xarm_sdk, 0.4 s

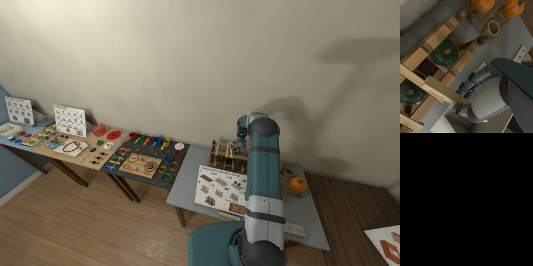R 627 -118 297, 8 60 -80, -36 -73 -58, 12, tips 15 31 124, 25 56 126, 6 61 125. Base. Camera 23 166 1033, 73 -6 -68, -8 -100 0
arm.set_servo_cartesian([626.9, -117.7, 297.3, -143.8, 9.3, -20.0])
arm.set_gripper_position(107)
arm.move_thumb(15.1, 31.4, 124.3)
arm.move_index(24.7, 56.3, 126.1)
arm.move_middle(6.3, 60.6, 125.4)
base.move(0.0, 0.0, 0.0)

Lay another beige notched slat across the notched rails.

arm.set_servo_cartesian([663.1, -179.6, 246.2, -143.5, 9.1, -23.1])
arm.set_gripper_position(0)
arm.move_thumb(16.5, 41.7, 121.8)
arm.move_index(22.7, 50.1, 123.6)
arm.move_middle(5.8, 56.4, 123.7)
